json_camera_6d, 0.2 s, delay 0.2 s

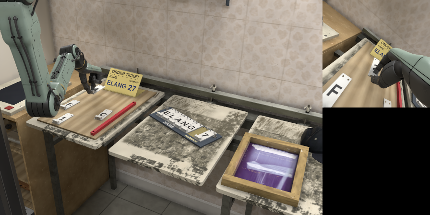R -340 -88 1714, 1 86 50, 48 -45 75, 0, tips 19 43 148, 21 70 150, 8 54 76, -13 51 68. Base. Camera 800, 1 -89 -46
{"arm": {"position": [-0.340, -0.088, 1.714], "rotation": [-0.875, -0.235, 0.423, 0.484, -0.445, 0.753], "gripper": 0.000, "thumb": [0.019, 0.043, 0.148], "index": [0.021, 0.070, 0.150], "middle": [0.008, 0.054, 0.076], "ring": [-0.013, 0.051, 0.068]}, "base": [0.000, 0.000, 0.000]}

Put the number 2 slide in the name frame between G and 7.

{"arm": {"position": [-0.257, -0.070, 1.663], "rotation": [-0.833, -0.255, 0.491, 0.553, -0.426, 0.716], "gripper": 0.000, "thumb": [0.020, 0.049, 0.146], "index": [0.022, 0.064, 0.148], "middle": [0.008, 0.054, 0.076], "ring": [-0.013, 0.051, 0.068]}, "base": [0.000, 0.000, 0.000]}
